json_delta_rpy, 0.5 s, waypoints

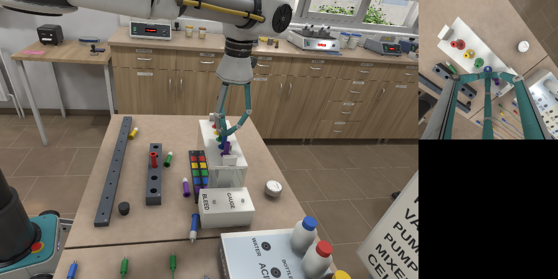R 694 -295 187, 1 0 -100, 1 -100 0, 0, tips 0 -6 199, 3 2 199, -6 2 199. Base. Camera 409 -776 526, 37 75 -55, 92 -38 10

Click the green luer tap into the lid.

{"arm": {"position": {"x": 6.5, "y": 28.8, "z": 4.3}, "rotation": {"roll": 0.3, "pitch": 0.5, "yaw": 0.5}, "thumb": {"thumb_x": 0.0, "thumb_y": 5.0, "thumb_z": -1.0}, "index": {"index_x": -6.0, "index_y": -4.0, "index_z": -2.0}, "middle": {"middle_x": 6.0, "middle_y": -3.0, "middle_z": -1.9}}, "base": {"forward": -0.1, "left": 0.0, "turn_left": 0.0}}
